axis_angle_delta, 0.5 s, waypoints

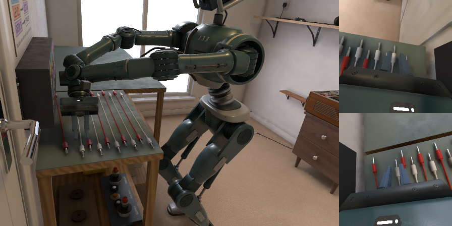R 596 -213 51, 0 -70 -71, -100 0 0, 20. L 602 224 52, 5 70 -71, 100 -7 0, 20. Base. Camera 647 913 448, -40 -82 -41, -91 39 11

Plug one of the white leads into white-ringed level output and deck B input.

right position: 0.0 0.1 -3.9
left position: 0.0 0.3 -4.0; rotation: 0.01 -0.02 -1.00 5.3
base: 0.0 0.0 0.0
